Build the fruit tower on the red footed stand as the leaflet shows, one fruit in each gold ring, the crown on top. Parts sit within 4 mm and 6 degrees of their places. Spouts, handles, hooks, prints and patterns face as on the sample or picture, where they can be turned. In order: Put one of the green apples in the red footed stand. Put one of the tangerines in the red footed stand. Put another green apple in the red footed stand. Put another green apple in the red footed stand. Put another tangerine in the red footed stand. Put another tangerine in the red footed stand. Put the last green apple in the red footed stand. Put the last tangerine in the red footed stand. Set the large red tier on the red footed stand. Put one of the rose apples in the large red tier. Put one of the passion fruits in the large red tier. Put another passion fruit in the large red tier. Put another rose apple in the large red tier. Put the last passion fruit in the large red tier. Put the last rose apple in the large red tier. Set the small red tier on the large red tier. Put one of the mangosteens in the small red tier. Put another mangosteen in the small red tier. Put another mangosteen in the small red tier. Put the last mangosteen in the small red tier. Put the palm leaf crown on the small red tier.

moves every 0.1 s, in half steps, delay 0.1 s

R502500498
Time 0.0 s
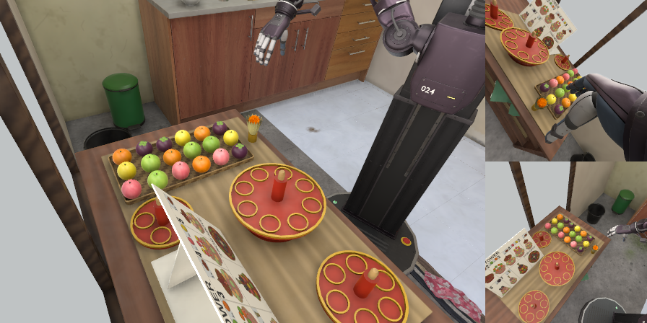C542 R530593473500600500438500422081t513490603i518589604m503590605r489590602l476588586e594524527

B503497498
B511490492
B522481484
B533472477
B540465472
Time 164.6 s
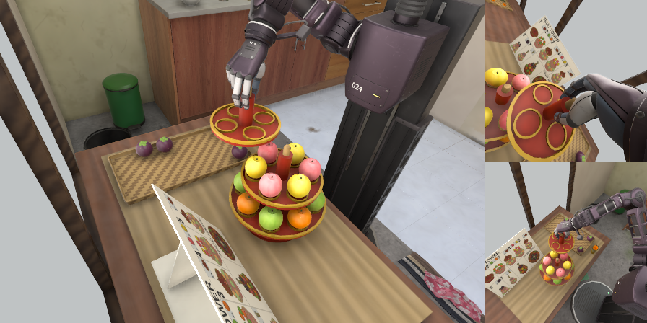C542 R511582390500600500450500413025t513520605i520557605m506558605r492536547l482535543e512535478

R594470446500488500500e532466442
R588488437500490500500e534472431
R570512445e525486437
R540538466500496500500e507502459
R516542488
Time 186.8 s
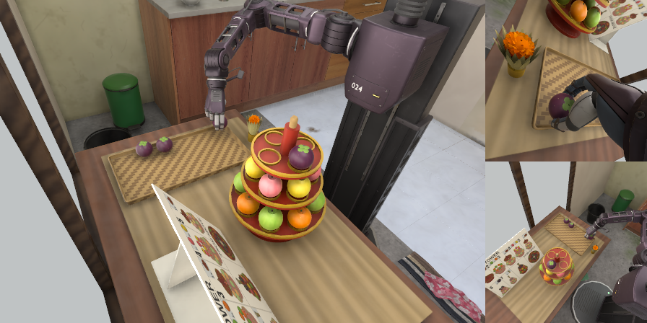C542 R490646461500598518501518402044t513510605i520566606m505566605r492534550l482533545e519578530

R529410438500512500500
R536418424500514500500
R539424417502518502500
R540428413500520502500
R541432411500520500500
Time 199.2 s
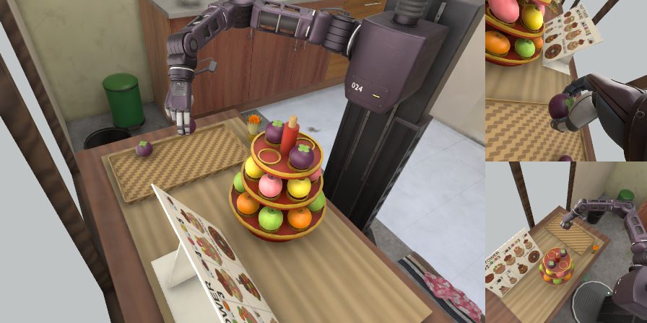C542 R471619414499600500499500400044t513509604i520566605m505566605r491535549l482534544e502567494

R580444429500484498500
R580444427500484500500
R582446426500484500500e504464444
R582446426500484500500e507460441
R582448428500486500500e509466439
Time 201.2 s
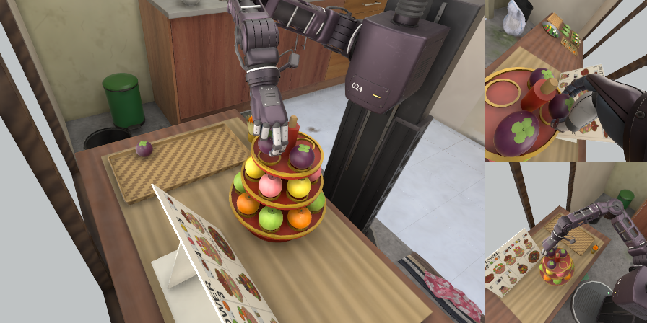C542 R521596371500600500527500404044t513509604i520566605m505566605r491535549l482534544e508550458

R506518501500504500500
R506512501
hold
hold
hold
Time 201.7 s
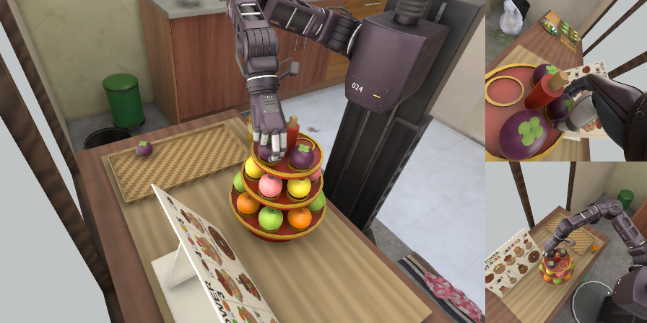C542 R521600371501600500524500403044t512508605i520565605m505565605r491536548l482535544e507551459

hold
Rt500506500i500498500m500497499
Rt500502500i500499500m500499500
Rt500499500i500501500m500501500
Rt500497500i500503500m500503500
Rt500495500i500505500m500505500
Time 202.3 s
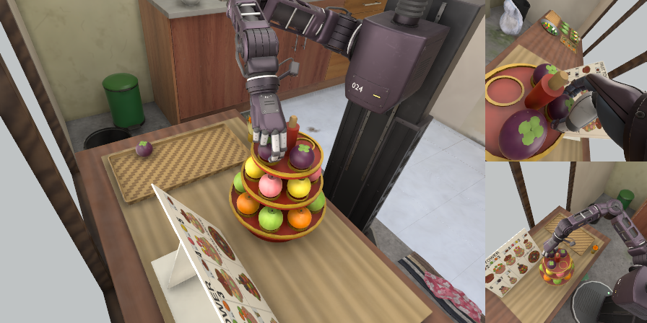C542 R521600371501600500524500403047t512507605i520566605m506566605r491536548l482535544e507551459

Rt500494500i500508500m500509500r500500502l500500501
Rt500497500m500507500r500500503l501498503
Rt500501500m500504500r500499503
R504494499t500502500r500497504l500499502
R504472499r500498503l500500502
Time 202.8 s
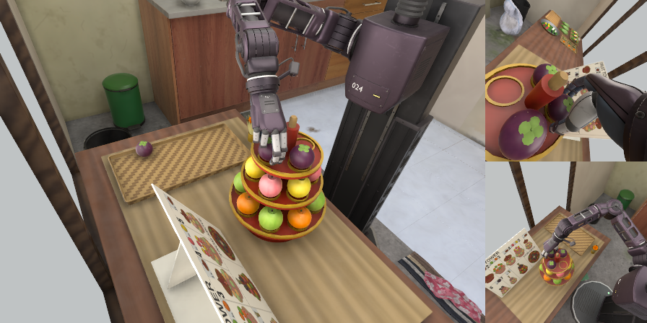C542 R521600371501600500524500403058t512503605i520574605m506575605r491534551l482533547e507551459

R498448502r500499503e508474506
R479438517498504502500
R454446533499510504500l500500501
R429480549499514506500r500500501l500500501
R415512558500518508500l500500501
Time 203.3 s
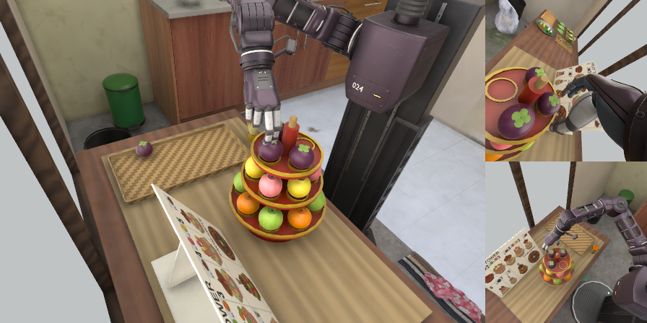C542 R513589376498600500519500402058t512504605i520575605m506575605r491533554l482533549e507547465

R410536563498522509500l501500501e484518567
R412542563498524511500e490514564
R413546561501526512500
R417548558501528514500l500500501
R415552558501530514500
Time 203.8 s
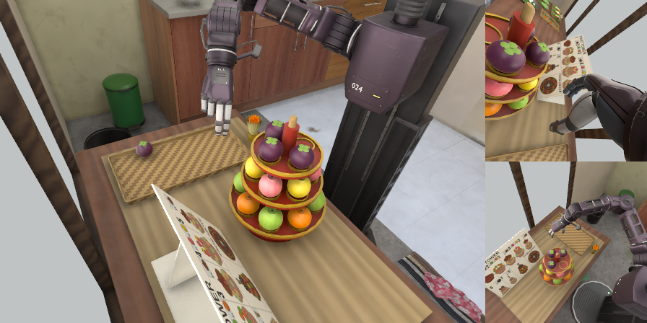C542 R492598390491600500501500400058t512504605i520575605m506575605r491533555l482533549e505550478

R415554560501530514500
R417554558501530512500e498516535
R419554557503530512500
R418556555503530514500
R419558557505530513500
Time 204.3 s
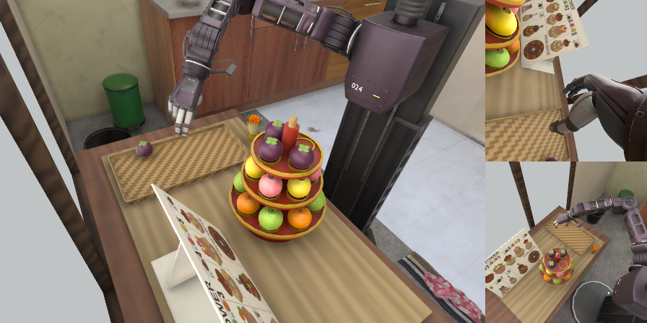C542 R471611405481598505475500403058t512504605i520575605m506575605r491533555l482533550e504555487

R418560555505528513500e493540516
R418560555505526511500
R420562553505524511500
R422564553505524511500
R426570552504522509500
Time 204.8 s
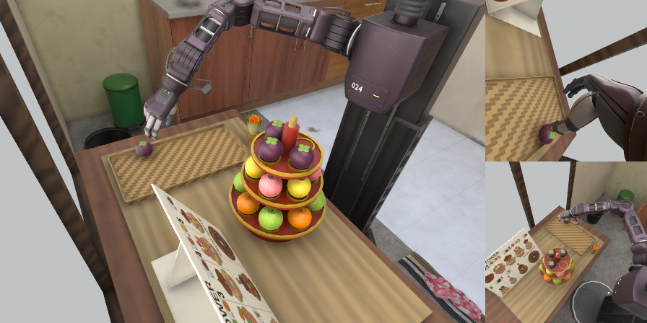C542 R450627419474596514454500411058t512504605i520575605m506575605r491533555l482533550e502564490

R432572546504518507500
R449570536503512505500
R468558522501506504500
R486536509500504502500
R497512503500502502500
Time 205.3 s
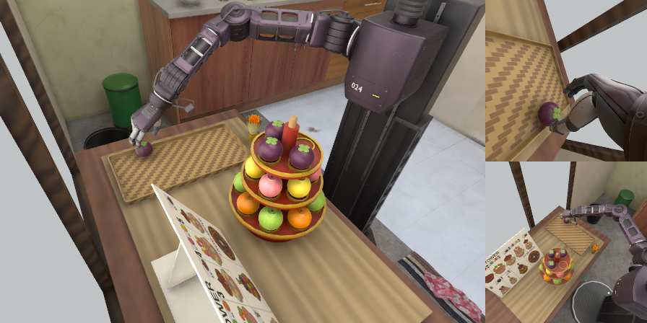C542 R436643428472594519444500417058t512504605i520575605m506575605r491533555l482533550e501574487

hold
hold
hold
R497520505
R490542508
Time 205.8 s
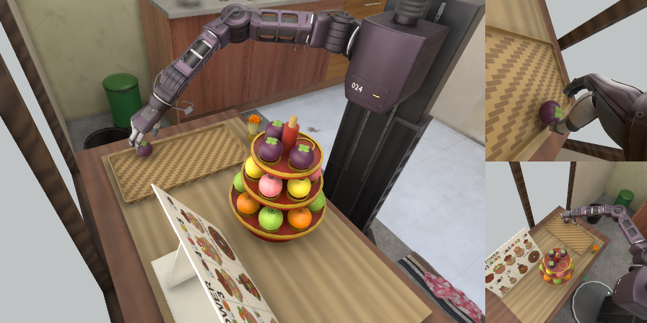C542 R436644429472594519444500417058t512504605i520575605m506575605r491533555l482533550e501575486

R486554511
R486548509
R493530506
R500512502
hold
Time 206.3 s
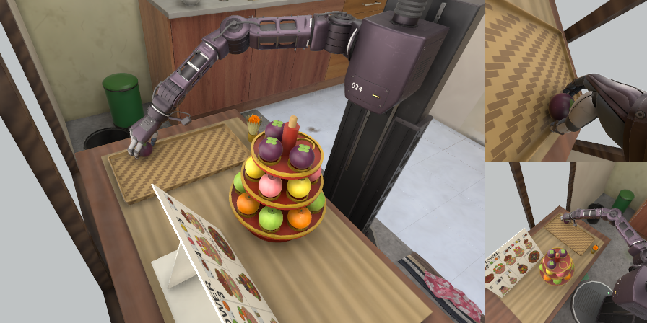C542 R433655431472594519444500417058t512504605i520575605m506575605r491533555l482533550e501582482

hold
hold
Rt500504500i500494500m500495500
hold
Rm500495500
Rt500503500i500495500m500495500
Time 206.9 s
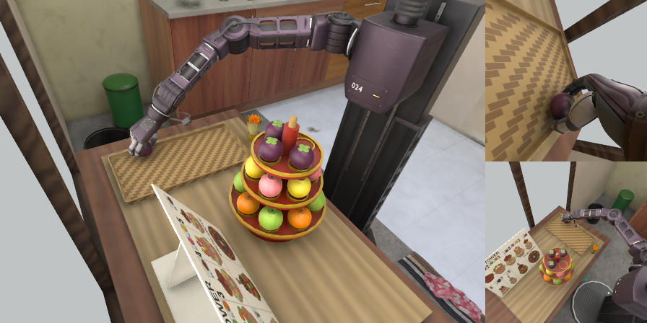C542 R433655431472594519444500417050t513507605i520570605m506571605r491533555l482533550e501582483

Rt500504500i500495500m500495500
Rt500499500i500495500m500495500
Rt500502500i499499500m500499500
Rt500507500i499498500m500498499r500501499l500500498
Rt500509499r500500497l501500498
Rt500509499i500497500m500497499
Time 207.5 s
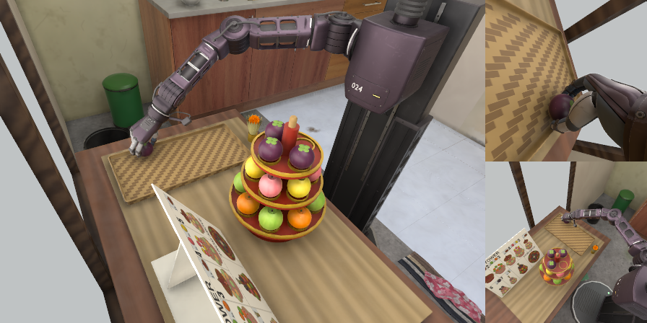C542 R433655431472594519444500417047t513507605i520566605m506567605r492533555l482533550e501582483

R502492500i500496499m500496499r500500498l501500498
R502468500i500495499m500495499r500500498
R506440499500498500500r500500498l500500498
R524414499500492500500r500500498l500500498
R547400498500486500500e507438556
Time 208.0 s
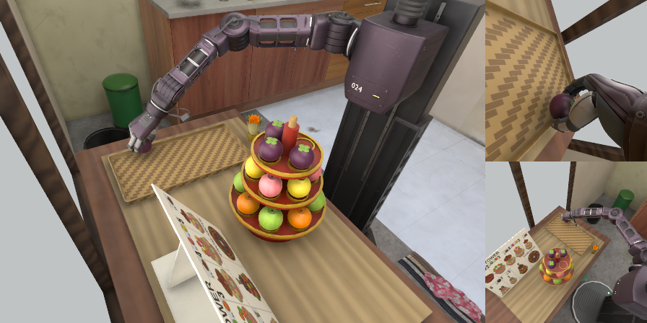C542 R433650431471594519444500417044t512509604i520566605m506567605r492533551l482533547e501580484

R569398495500480500500
R585406493500476500500t501508500r500501499l500501499
R594414489500470500500
R599418484500466500500
R600424481500464498500
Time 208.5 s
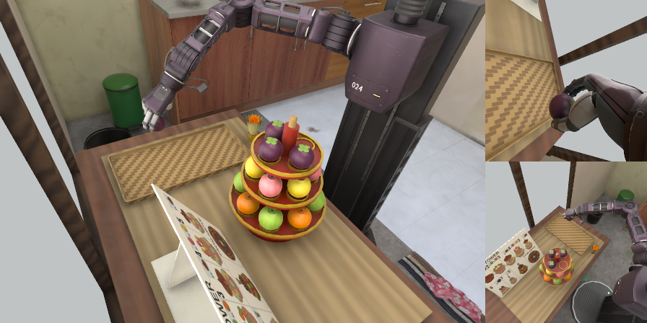C542 R448627429468594514459499409044t513509604i520566605m506566605r492534550l482534545e504567500

R602428479502464498500r500501499l500501499
R603430477502460498500e514478527
R604432472500460500500e512476518
R606436470500458500500e510474510
R607440466500456500500
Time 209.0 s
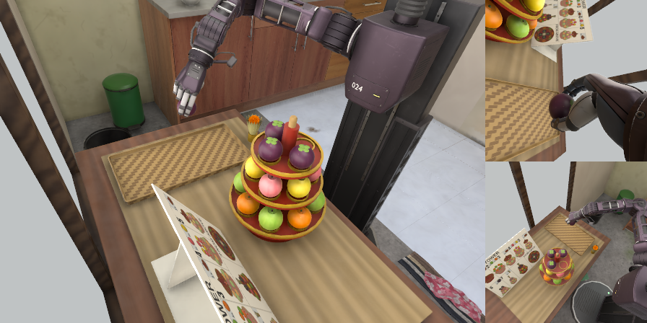C542 R472609424465594503489500401044t513509605i520566605m506566605r492535549l482535544e507562509

R608442461502456498500
R610446459502456498500
R607450455502458498500
R608452451500458500500
R607456447500458500500e496464454
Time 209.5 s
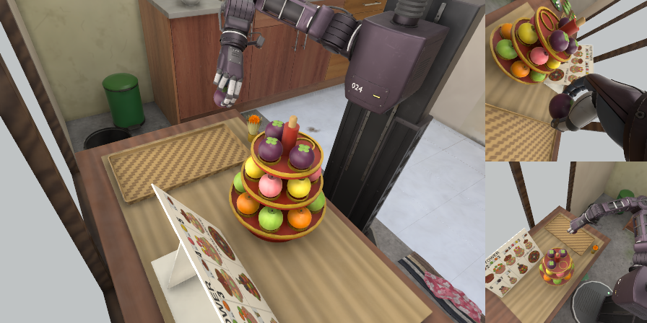C542 R497596414467594492525500403044t513509605i520566605m506566605r492535549l482535544e508556506

R607460445500460498500e496462446
R606466441500462498500e498460437
R605472439500464498500
R604480433500466500500
R599490430500470500500
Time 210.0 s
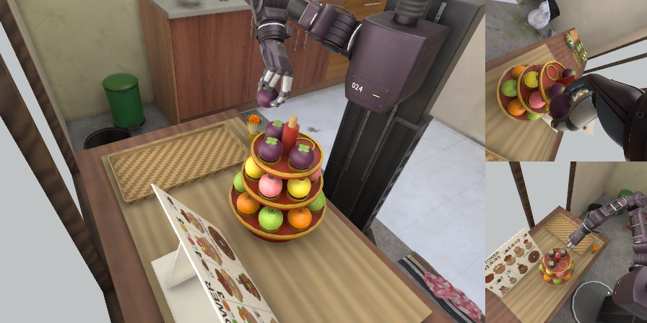C542 R523586401471594481555500417044t513509605i520566605m506566605r492535549l482535544e507546491

R592510426500474500500t499508499e507480404
R580530429500478498500e509490406
R548550448500486498500e501506434
R515558474
R497540495498498500500
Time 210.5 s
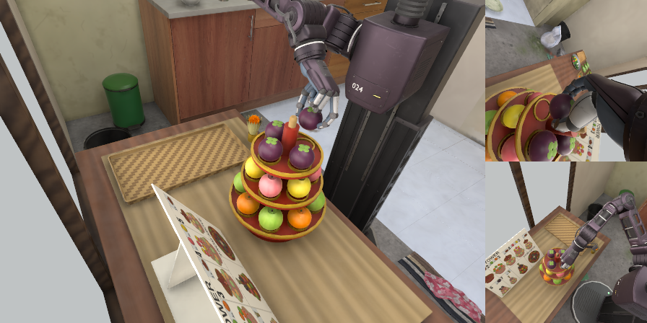C542 R543590384476594476571500430044t512509604i520566605m506566605r492535549l482535544e509542469

R498516500
R502502500
hold
hold
hold
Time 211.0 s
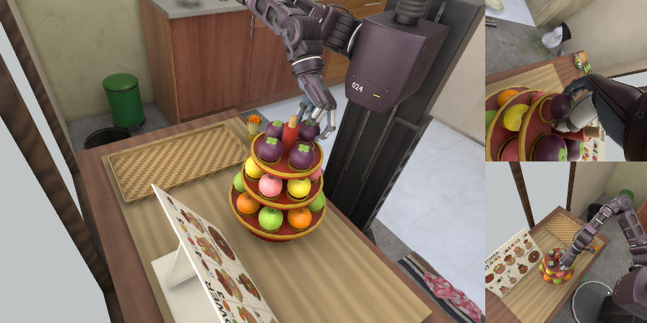C542 R543596383476594475572500430044t512509604i520566605m506566605r492535549l482535544e507545468

Rt501507500m499496500
hold
R502500500
hold
hold
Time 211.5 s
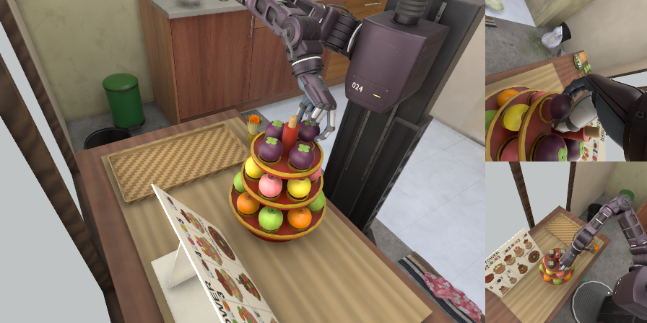C542 R542596383476594475572500430044t512509605i520566605m505566605r492535549l482535544e507545468

R500508500
R500518498
R498522498
R500520498
R500512498
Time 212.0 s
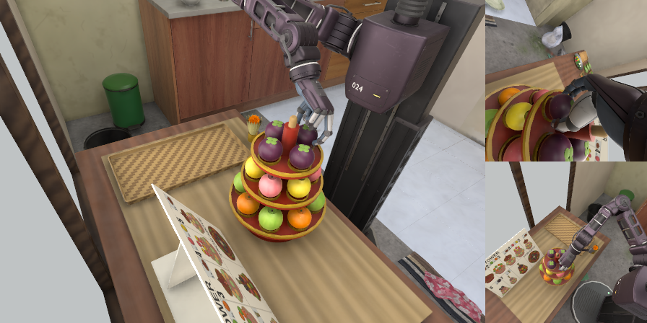C542 R542599383476594475572500430044t513509605i520566605m505566605r492535549l482535544e507546468

R502504500500498500500
hold
hold
hold
Rt500504500i500498500m500498500
Rt500501500i500499500m500499500
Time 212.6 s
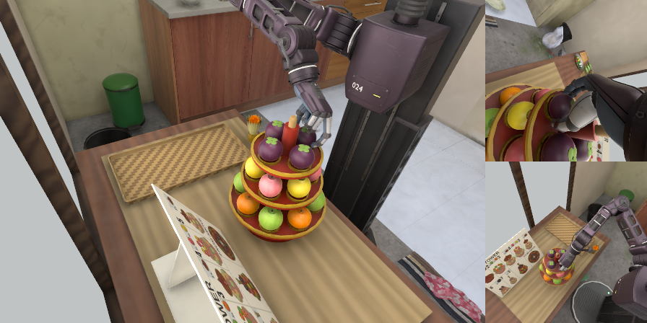C542 R542600383477594475572500431044t513509605i520566605m505566605r492535549l482535544e506548468

Rt500498500i500502500m500502500
Rt500496500i500504500m500504500
Rt500494500i500509500m500509500r500500502l500500501
Rm500507500r500499504l500498502
Rt500499500i500505500l500499502
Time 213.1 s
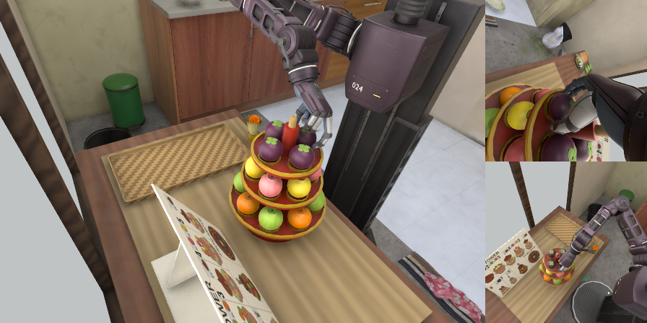C542 R542600383477594475572500431055t512504605i520572605m505572606r492535549l482535544e506548468

Rr500500503l501498503
R507486503r500500503
R512462509r500500502l501499503
R511446528504504499500r500500502
R500446553509510494500r500500501e504476554
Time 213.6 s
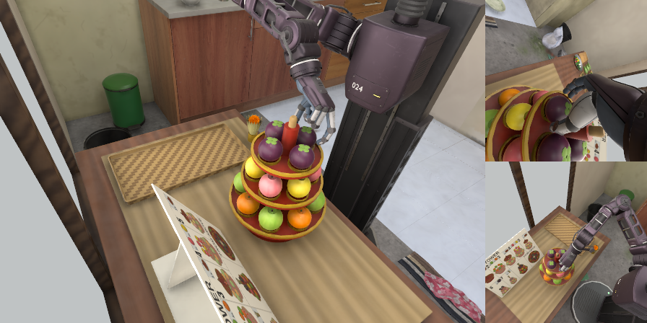C542 R543594385477594476572500430058t512504605i520575605m505575606r492534554l482532549e507545470

R480470576513516487500l500500501e499494576
R462504586516520482500e491520588
R452532587519524477500e489540587
R450542579521526475500e489548580
R452544570521526473500e495544571
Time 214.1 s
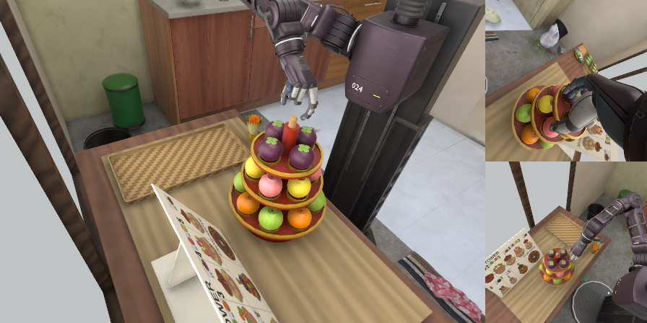C542 R534595405489599492558499419058t512504605i520575605m505575606r492534555l482532550e506550490

R455544565519526473500
R457544563517526474500
R458542561517528474500
R458544561514528472500
R458544561514526470500
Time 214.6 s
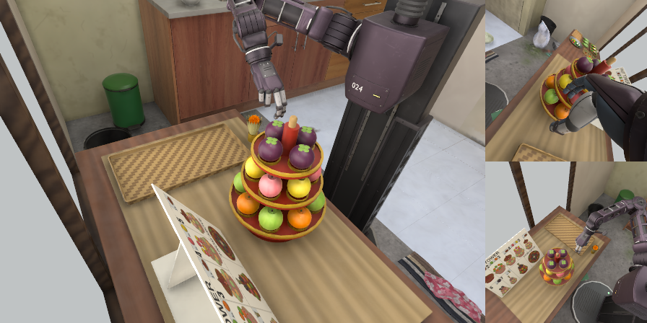C542 R525605420510599505540500409058t512504605i520575605m505575606r492534555l482532550e506559503

R458546561512526471500
R458546561510526471500
R458548561507528470500
R457550563507526470500
R454554568506526470500
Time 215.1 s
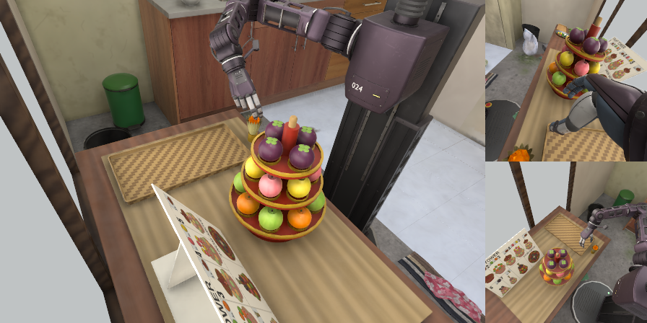C542 R515617436537592507518500402058t512504605i520575605m505575606r492534555l482532550e510569517

R453558572505526468500
R453564574503526469500
R454570578502524471500
R466570569501520479500
R490562545501512487500
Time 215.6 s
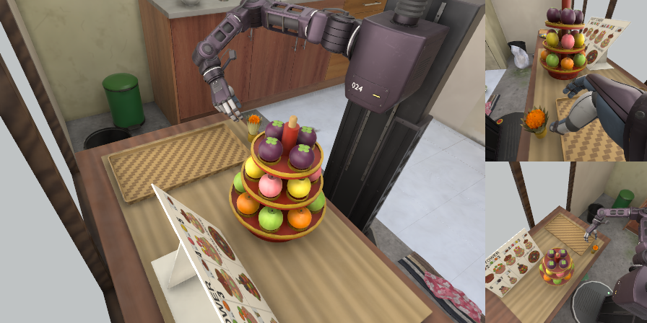C542 R503633456562578497495500400058t512504605i520575605m505575606r492534555l482532550e516577526

R507544521501506494500
R510522506
hold
hold
hold
hold
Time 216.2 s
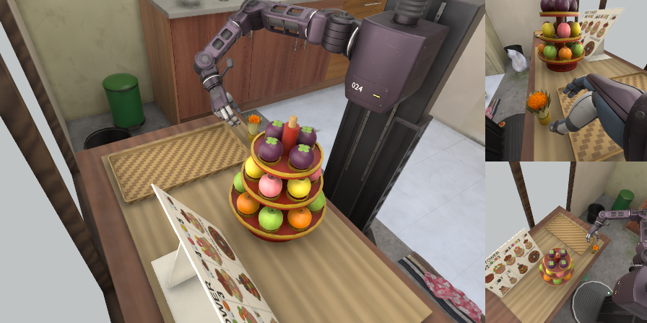C542 R504639458564577496493501400058t512504605i520575605m505575606r492534555l482532550e517579527

hold
R501498496
hold
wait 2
R514514499t500504500i499494501m500495500
R526530498
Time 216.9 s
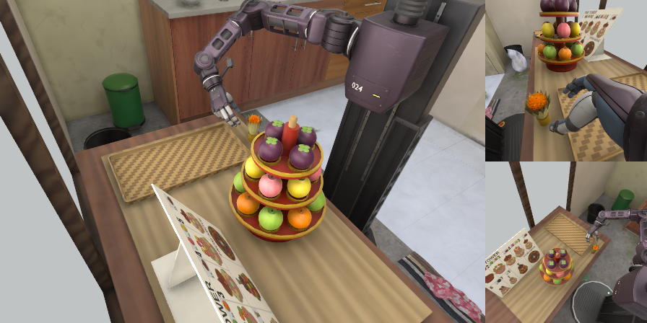C542 R504639458564577496493501400058t512504605i520575605m505575606r492534555l482532550e517579527

R536542498498500500500t500504500i500495500
R538544497t500504500i500497500m500496500
R540546497t500504500i500498500
R540546495t501510499i500495499m500494498
R536540496t500502500i500499500m500499500
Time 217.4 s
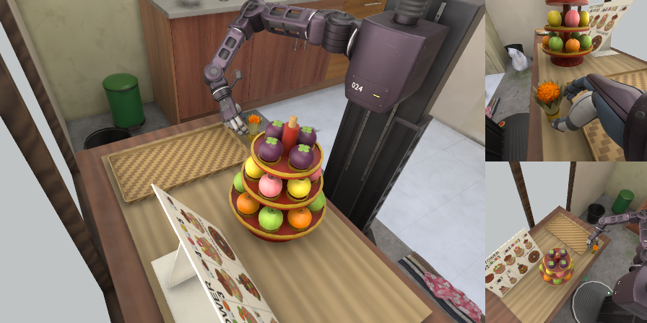C542 R513650458564577495493500400045t513510605i520568606m505568606r492534555l482532550e517580527

R532534497
R520520498
hold
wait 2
Rt500505500i500495500m500494500
hold
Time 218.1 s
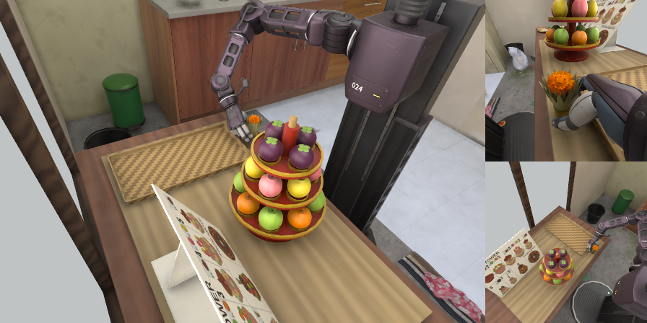C542 R518655457564577495493500400043t513512605i520567606m505567606r492534555l482532550e516582526

Ri500495500
Rt500504500i500494500m500494500
Rt500504500i500494500m500494500
Rt500504500i500494500m500494500
Rt500500499i500493500m500499500
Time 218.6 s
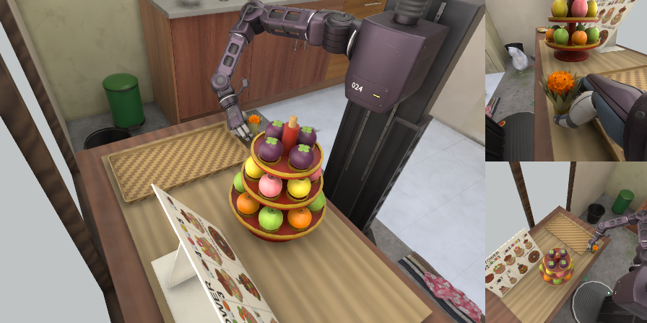C542 R518655457564577495493500400029t513518605i520559606m505559606r492534555l482532550e517582526

Rt500504499i500497499m500498499
Rt500506499r500500498l500501499
Rt501507499m500497499
Rr500500497l500500498
Rl500500498
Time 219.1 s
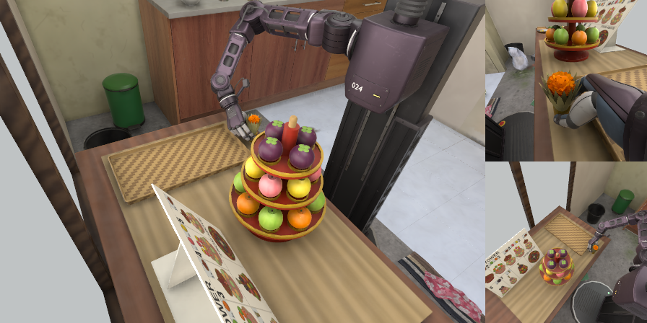C542 R518655457564577495493500400027t512518604i520557605m505557606r492534554l482533549e517582526

hold
hold
hold
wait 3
R502490500
R502474500
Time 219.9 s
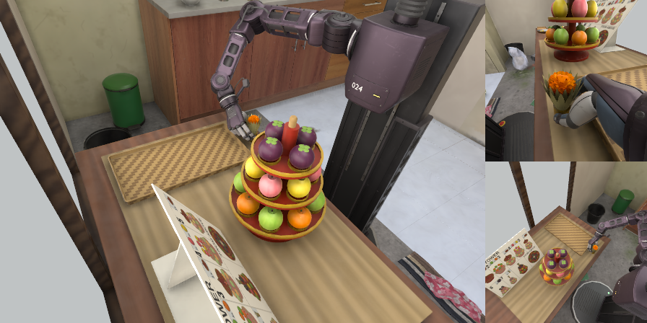C542 R518655457564577495493500400025t513519604i520557605m505557605r492534552l482533547e517582526

R502462498
R502456498
R502464500
R502480500
hold
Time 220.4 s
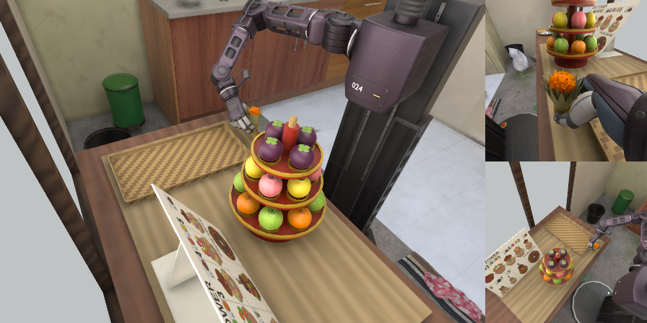C542 R518647457564577495493500400025t513519604i520557605m505556605r492534552l482533547e519580530

R502498498
hold
R501496496
R504480481
R507460459
R511440438
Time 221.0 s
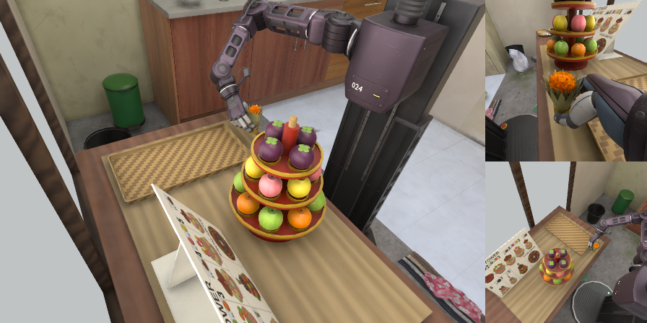C542 R518644455564577495493500400024t513520604i520557605m505556605r492534552l482533547e519580530

R514426425
R514418419
R516416416t499503500i499497500
R516414416
R514416417498502502500
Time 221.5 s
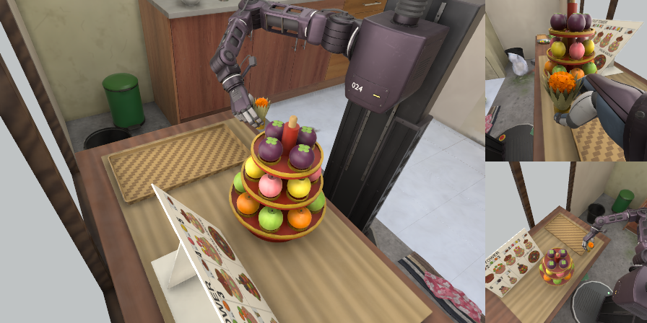C542 R521626437564577495493500400024t513520604i520556605m505556605r492534552l482533547e514578524

R516416416
R516416416e469462437
R516416416500500500500e472450429
R514416417e475450428
R514418417
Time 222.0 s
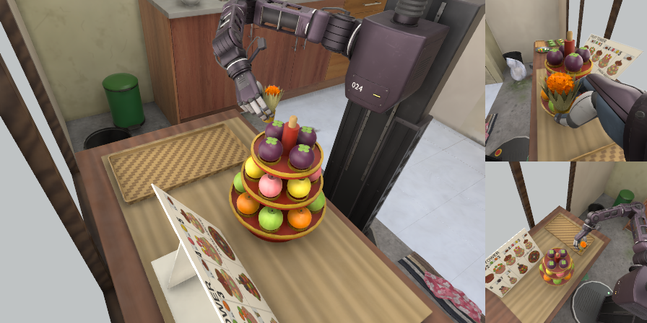C542 R524603414563578495493500400023t512519605i519555606m505556605r492534552l482533547e505567505

R516418416498500500500
R516418416
R516418416
R516418414t501505499m500497499e502450420
R517422414
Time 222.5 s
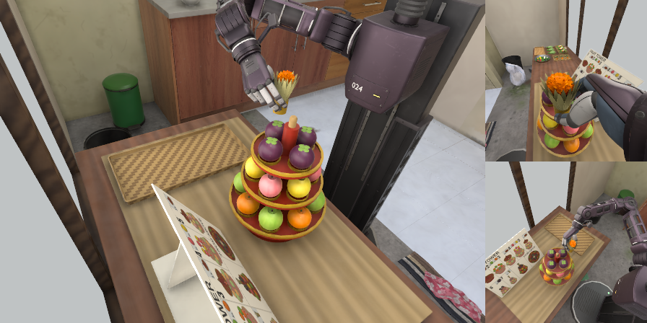C542 R527585396563578495493499400023t512520604i519555606m505556605r492534552l482533547e503559489

R517422414498500502500
R516432418
R513472440
R509510465
R504522489
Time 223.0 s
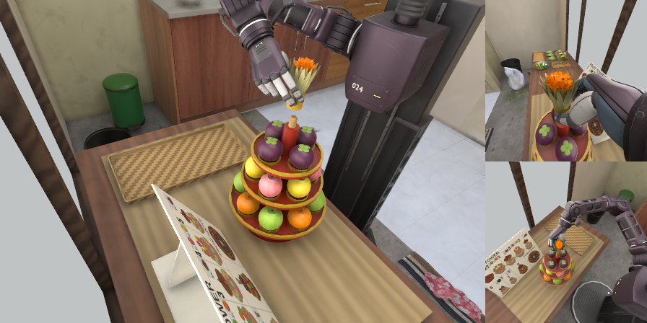C542 R530572377562578495493499400022t513520604i519555606m505555605r492534552l482533547e506549469

hold
hold
hold
R504500499
hold
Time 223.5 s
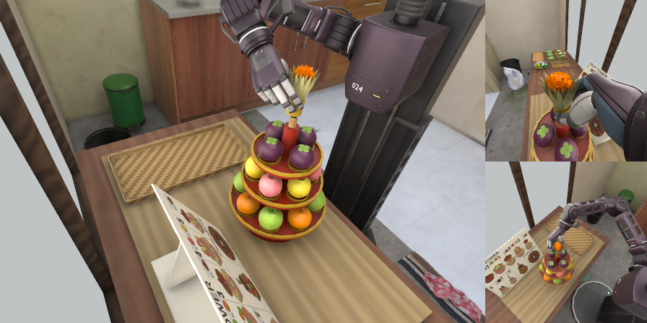C542 R530574377562578495493499400022t513521604i519555606m505555605r492534552l482533547e505551468

hold
hold
hold
R504500501
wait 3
R504502501501500494500
R502504502499502488500
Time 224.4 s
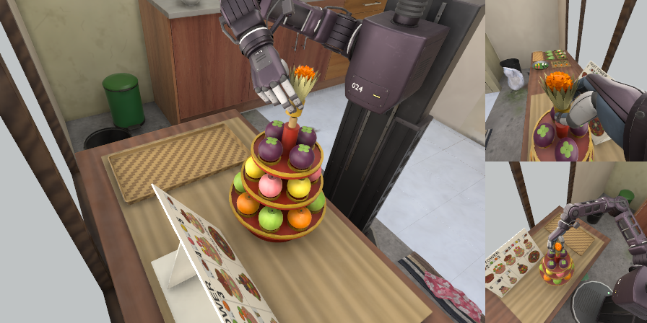C542 R530575377562578495493499400022t513521604i519555606m505555605r492534552l482533547e505551469

R502504502499502488500
hold
hold
hold
hold
R502500500
